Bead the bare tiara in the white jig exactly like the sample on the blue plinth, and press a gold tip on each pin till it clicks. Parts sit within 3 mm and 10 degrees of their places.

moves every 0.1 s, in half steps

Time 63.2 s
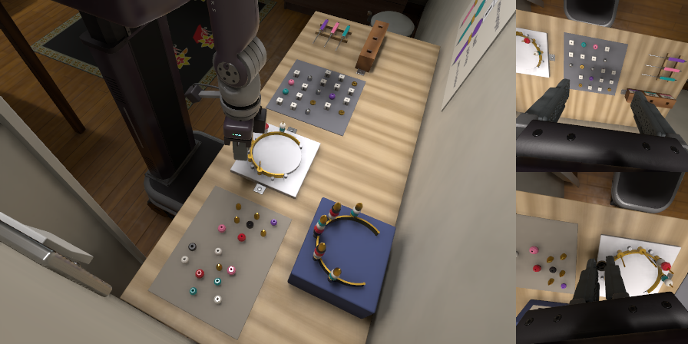C558 R494636346500600499511501599015e480510355 L539588424500600499545500589094e513469444

R543460590
R543468590
R542484587
R539502580
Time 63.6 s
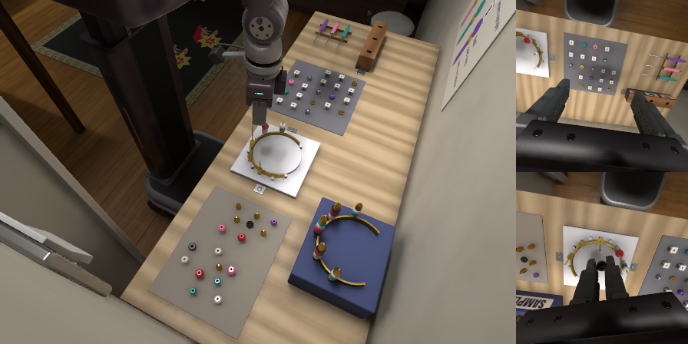C558 R503630365499600499511501599015e485505370 L539588424500600499545501589094e513469444

R526520554
R513530531
R504522512
hold
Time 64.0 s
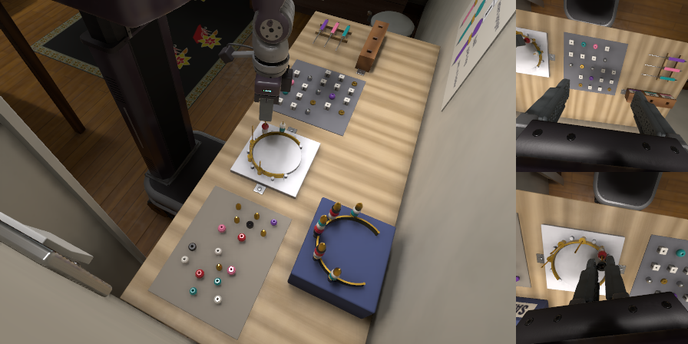C558 R507635372499600500511500599015e489510375 L540588424500600499545501589094e513469444

hold
hold
R499504502
R502512501
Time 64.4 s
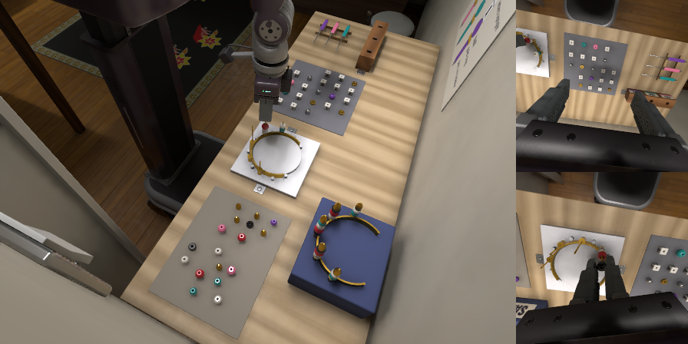C558 R507635372500600500511500599015e489510375 L539588424500600499545501589094e513469444

R500512500
R497510501
R497508501
R499506502
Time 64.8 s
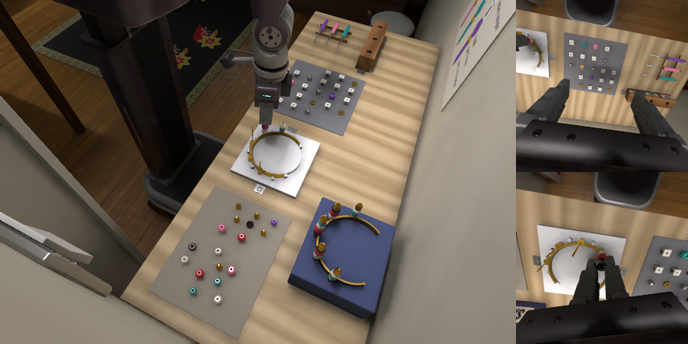C558 R507638372500600500511500599015e490512375 L539588424500600499545501589094e513469444

R499506502
R497506501
hold
hold
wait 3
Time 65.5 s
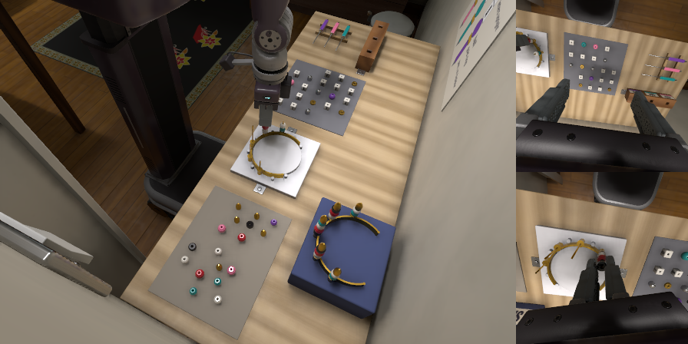C558 R507639372500600500511500599015e491514375 L539588424500600499545501589094e513469444

hold
hold
R497508501
R497516501500500500510
R497512501498500499508
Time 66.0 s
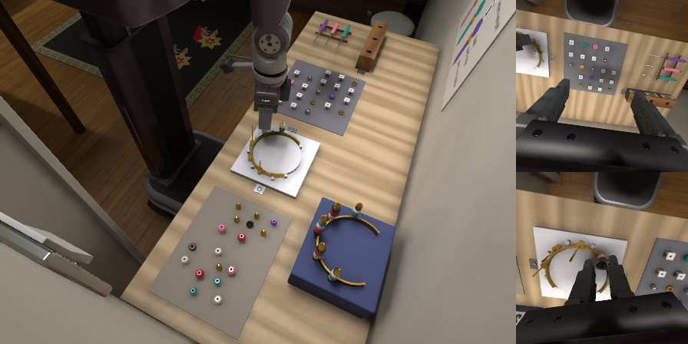C558 R507641372499600500511500599023e492515374 L539588424500600499545501589094e513469444

hold
R499498502
R499494502
R500480500
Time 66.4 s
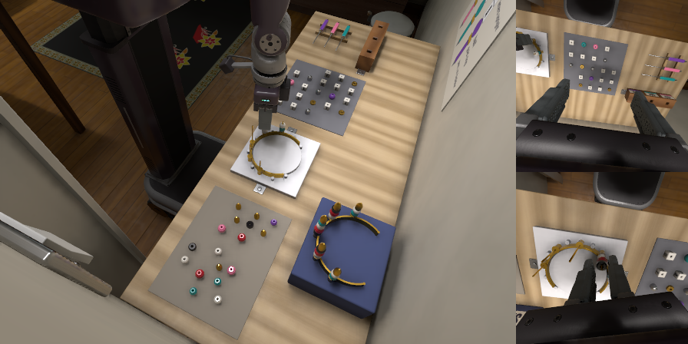C558 R506641373500600500511500599023e491515375 L539588424500600499545501589094e513469444

R498462499
R495452494500496500500e475460497
R488450482500492500500 Le497502501
R476462457502486501500
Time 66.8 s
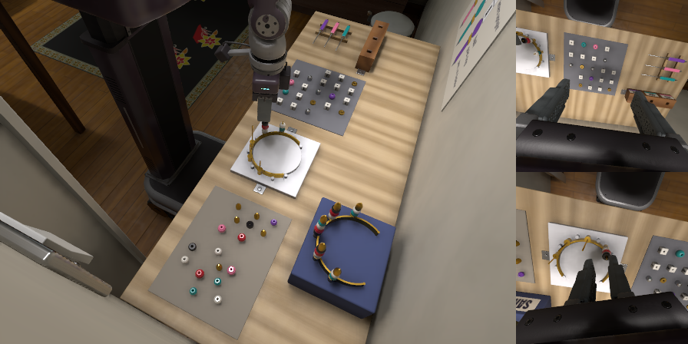C558 R505631369500600500507500600023e487507374 L539588424500600499545501589094e513469444

R464476432502484501500
R456490416500482500500
R452502411499482502500
R453508409499482502500
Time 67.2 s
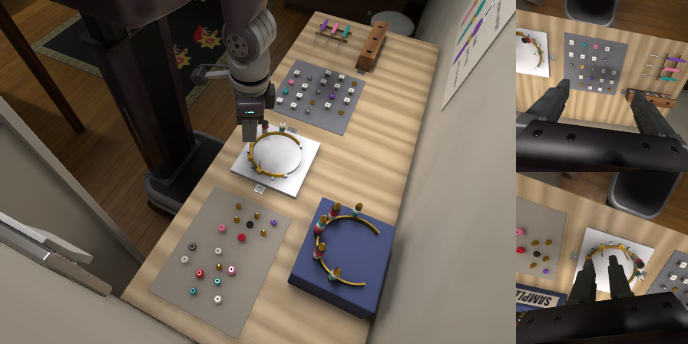C558 R496630351500600501493499600023e481504362 L539588424500600499545501589094e513469444

R451512408497482501503
R452516411497482501500
R452520411497482501500
R452522411497482501500
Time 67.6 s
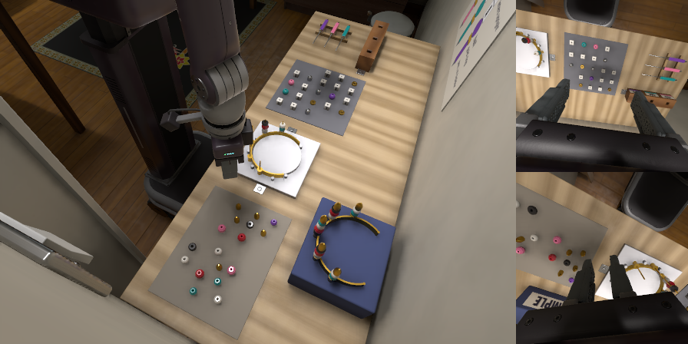C558 R486634332501600501480499598026e474508347 L539588424500600499545501589094e513469444

R451526413499482502500
R452528414499482502500
R454532415497482501500
R456536419497482501500
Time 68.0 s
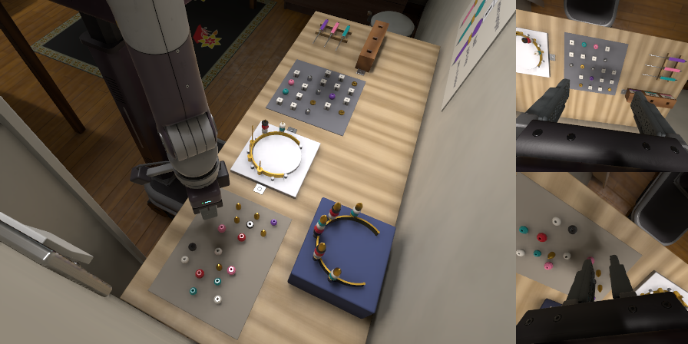C558 R477641313501600501466499594026e466516334 L539588424500600499545501589094e513469444

R458538423497482501500e468550461 Le501500498
R468534441496486502500
R477526463496490502500
R488514482497494501500
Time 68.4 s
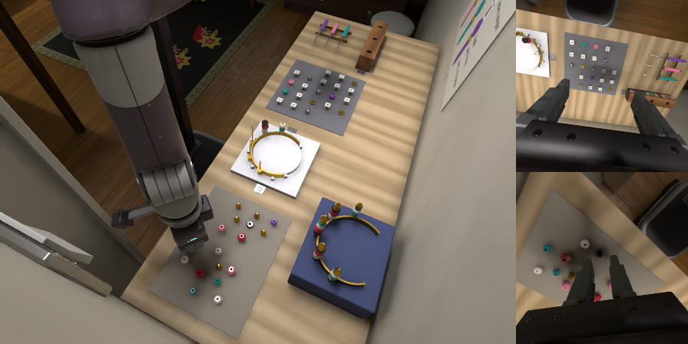C558 R471648302500600501458499591026e461525327 L539588423500600499545501589094e513469444

hold
hold
R499498502
R500500500
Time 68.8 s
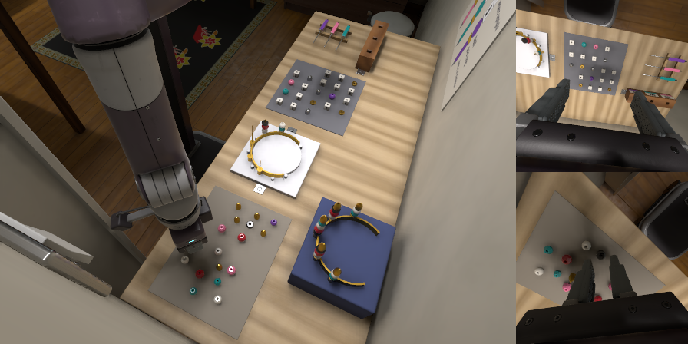C558 R471648302500600500457500590026e461526326 L539588424500600499545501589094e513469444

R500510500
R501522503
R501528503
R502526501
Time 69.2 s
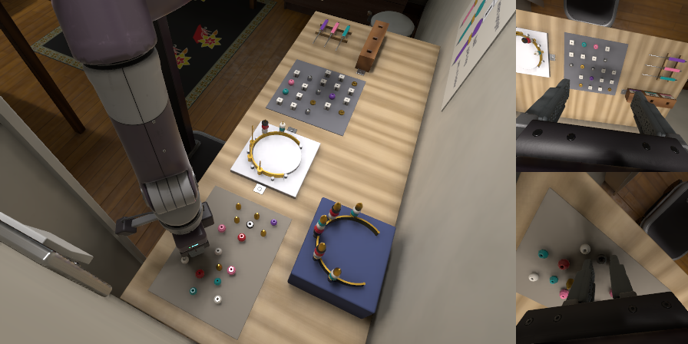C558 R471653302500600500457500590026e461530325 L539588424500600499545501589094e513469444

R499516502
R499508502
hold
hold
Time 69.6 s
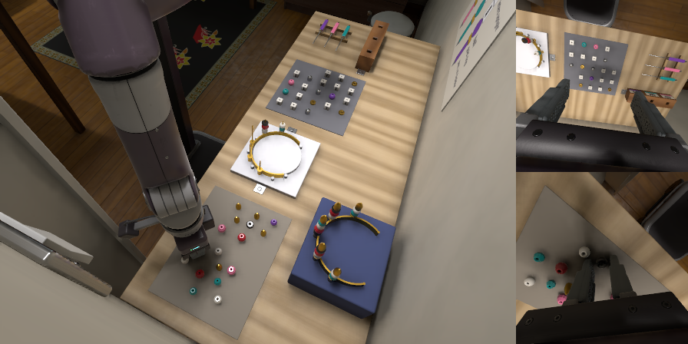C558 R471655302500600500457500590026e461532325 L539588424500600499545501589094e513469444

R499498502500500500484
hold
hold
hold
R501494503498500499493
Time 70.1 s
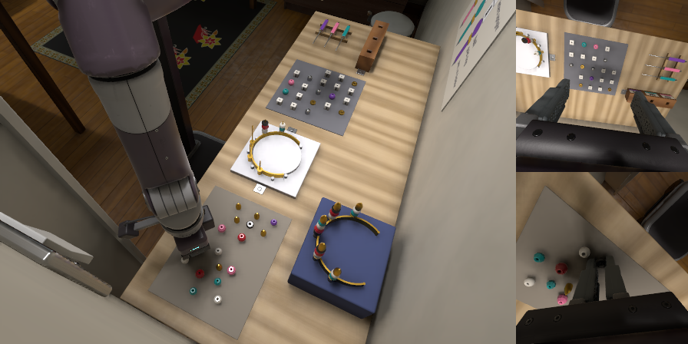C558 R471655302500600500457500590015e461532325 L539588424500600499545501589094e513469444

R499482504
R502470508
R511466530502502501500
R524464553502504501500
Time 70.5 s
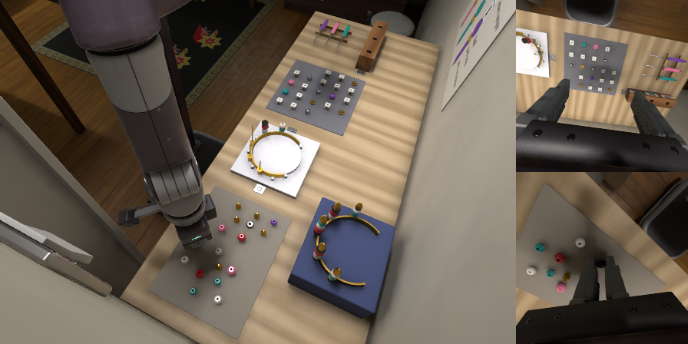C558 R473649305500600500458500591015e462527327 L539588423500600499545500589094e513469444

R534460574500506500500
R539458588500508500500
R542460594503508499500
R542464597503508499500
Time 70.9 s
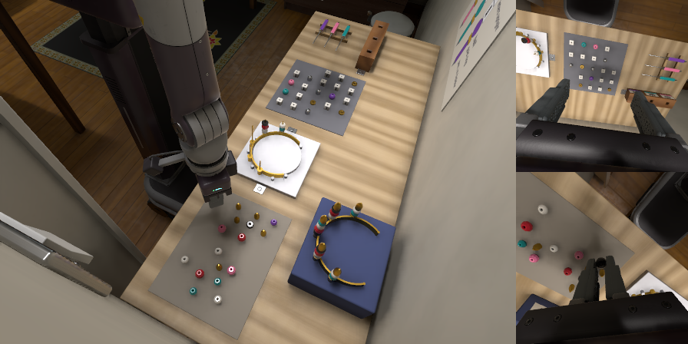C558 R481642321500600499463501593015e470517337 L539588424500600499545500589094e513469444

R544466598503508499500
R542468597501508498500
R543470600503510499500
R543474600503510499500e531476575
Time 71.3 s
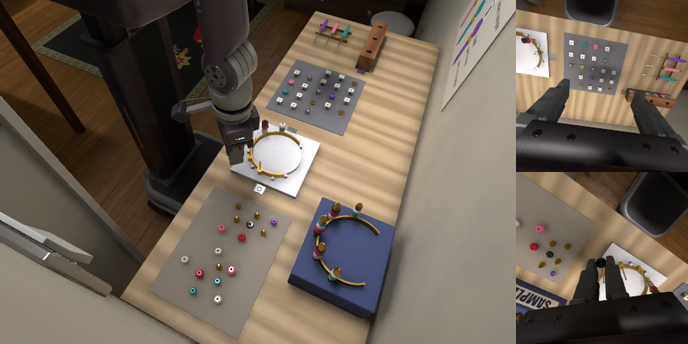C558 R491634345500600499470501595015e478509352 L539588424500600499545500589094e513469444

R544478598503508499500e528482575
R542482594501508498500e523486572
R533490579503506499500
R523498555503504499500
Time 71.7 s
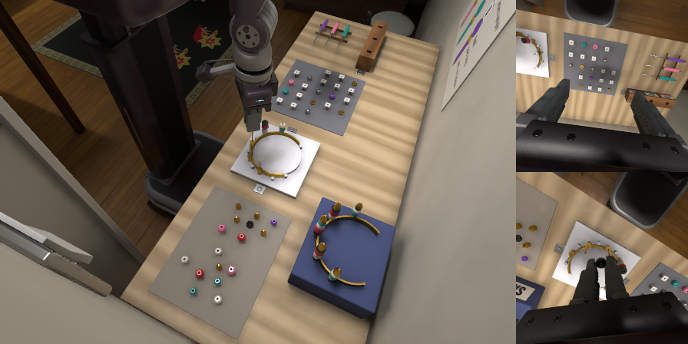C558 R499631362500600499474501597015e483506367 L539588424500600499545501589094e513469443

R512500528
hold
hold
R497500501
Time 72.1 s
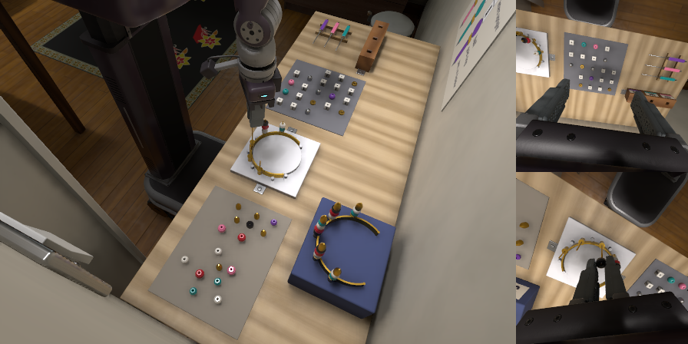C558 R500631365500600500475500597015e484506369 L539588424500600499545501589094e513469443

hold
R499506502
R499512502
R499512502
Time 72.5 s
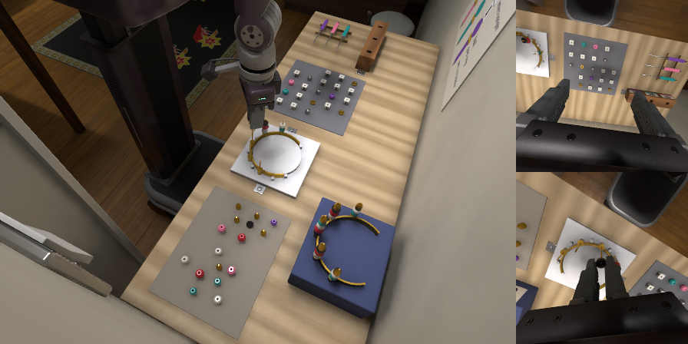C558 R500633365500600500476500597015e485507369 L539588424500600499545501589094e513469443

R499510502
R499508502
R497506501
R497506501
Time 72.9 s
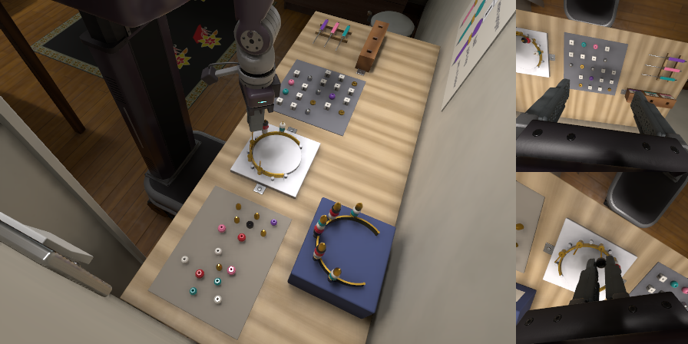C558 R500635365500600500475500597015e486509369 L539588424500600499545501589094e513469443

R500506500
hold
hold
hold
R497512501
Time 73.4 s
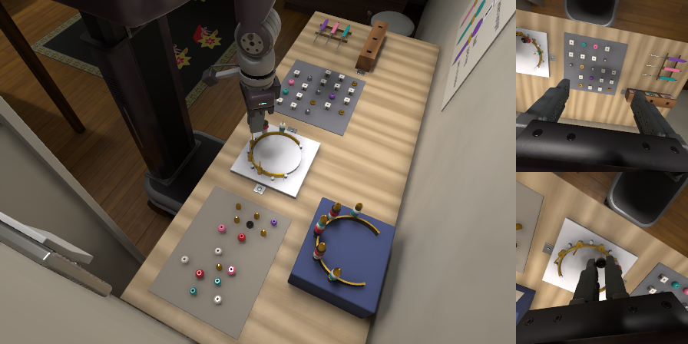C558 R501636365500600500475500597015e486510369 L539588424500600499545501589094e513469443

R497526501
R499540502e504540501 Le501500498
R499548502
R497542501
